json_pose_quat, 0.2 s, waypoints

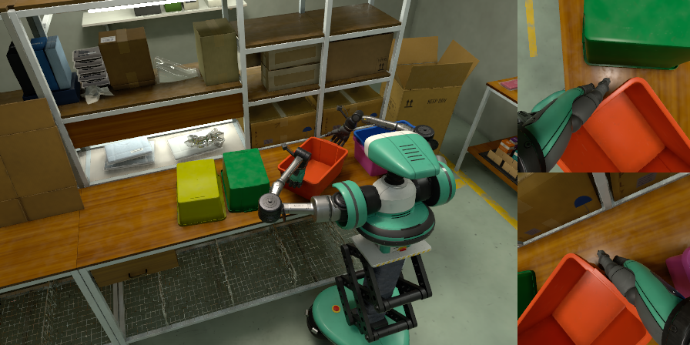R 612 8 144, -23 80 -55, 62 -31 -72, 0, tips 64 96 80, 23 82 105, 5 84 111, -13 79 106, -32 68 91. L 457 247 136, 56 -52 -64, 22 -65 73, 0, tips 64 -95 80, 24 -80 105, 4 -85 111, -13 -79 105, -32 -69 91. Base. Camera -886 834 1401, 73 -21 -65, -30 -95 -3
{"right": {"position": [0.612, 0.008, 0.144], "rotation": [0.471, -0.808, -0.350, -0.059], "gripper": 0.000, "thumb": [0.064, 0.096, 0.080], "index": [0.023, 0.082, 0.105], "middle": [0.005, 0.084, 0.111], "ring": [-0.013, 0.079, 0.106], "little": [-0.032, 0.068, 0.091]}, "left": {"position": [0.457, 0.247, 0.136], "rotation": [0.355, 0.879, 0.219, 0.231], "gripper": 0.000, "thumb": [0.064, -0.095, 0.080], "index": [0.024, -0.080, 0.105], "middle": [0.004, -0.085, 0.111], "ring": [-0.013, -0.079, 0.105], "little": [-0.032, -0.069, 0.091]}, "base": [0.000, 0.000, 0.000]}

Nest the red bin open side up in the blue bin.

{"right": {"position": [0.606, 0.016, 0.160], "rotation": [0.472, -0.807, -0.350, -0.059], "index": [0.023, 0.081, 0.105]}, "left": {"position": [0.462, 0.241, 0.153], "rotation": [0.360, 0.878, 0.216, 0.230], "middle": [0.004, -0.084, 0.112], "ring": [-0.013, -0.079, 0.106]}}
